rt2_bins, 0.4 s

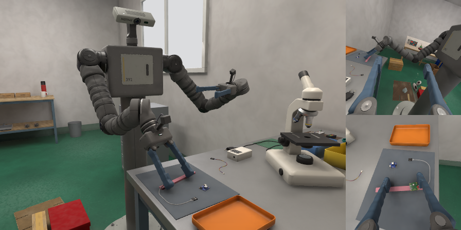R 724 -89 846, 63 24 -74, 36 -93 0, 80. L 384 261 1067, 9 -99 -7, -99 -10 13, 124. Camera 1241 -382 1150, -87 46 -19, 47 88 0

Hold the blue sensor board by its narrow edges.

0 131 130 140 128 128 128 90 128 128 128 128 128 128 0
